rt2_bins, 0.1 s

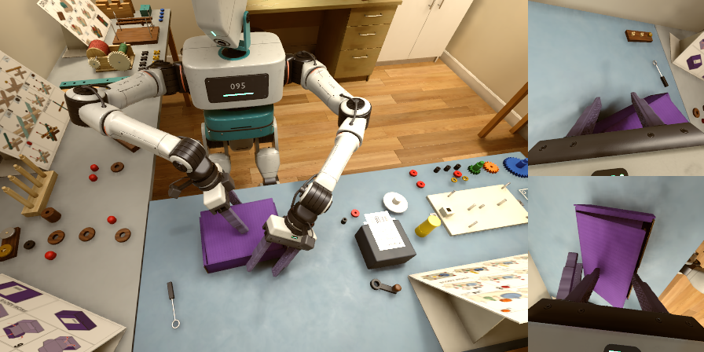R 535 -38 103, 18 38 -91, -98 -5 -22, 76. L 672 7 52, 31 -52 -79, -15 -85 50, 70. Base. Camera 880 -28 771, -58 9 -81, 15 99 1

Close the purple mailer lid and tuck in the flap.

0 125 128 126 128 128 128 62 130 134 141 136 117 120 175 128 128 128
